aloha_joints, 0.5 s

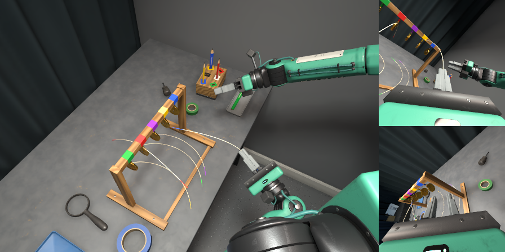R joints 81 9 -119 64 18 24 -71, 692 143 257, 14 91 -40, 69 -38 -62, 26. L joints -1 18 -60 107 -93 -87 -57, 441 122 233, 89 43 18, 28 -80 53, 0. Torso joints 861. Camera 54 366 964, 58 -11 -81, -17 -98 1
[-0.024, 0.309, -1.040, 1.859, -1.617, -1.514, -0.994, 0.00, 1.421, 0.157, -2.081, 1.111, 0.311, 0.425, -1.244, 0.24, 0.861]

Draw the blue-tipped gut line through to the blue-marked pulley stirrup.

[0.098, 0.179, -1.018, 1.669, -1.577, -1.485, -0.979, 0.00, 1.421, 0.157, -2.081, 1.112, 0.310, 0.422, -1.244, 0.24, 0.861]
